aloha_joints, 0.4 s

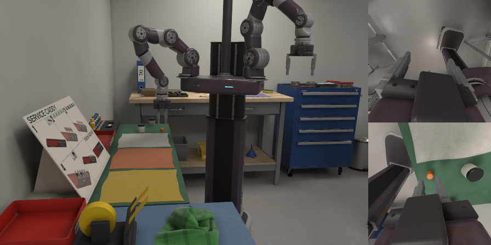R joints 43 50 22 142 0 -34 -71, 176 -298 63, 0 0 -100, 46 -89 -1, 29. L joints 56 -16 27 116 0 52 -57, 202 403 355, 0 1 -100, -1 -100 -1, 94. Torso joints 840. Base. Camera 1664 392 431, -91 -34 -22, -35 94 1
[0.986, -0.284, 0.479, 2.029, -0.006, 0.914, -0.991, 1.00, 0.755, 0.873, 0.392, 2.475, 0.001, -0.594, -1.238, 0.31, 0.840, 0.000, 0.000, 0.000]

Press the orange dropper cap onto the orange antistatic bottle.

[0.986, -0.284, 0.479, 2.029, -0.007, 0.913, -0.990, 1.00, 0.763, 0.885, 0.401, 2.465, -0.007, -0.609, -1.240, 0.31, 0.840, 0.000, 0.000, 0.000]
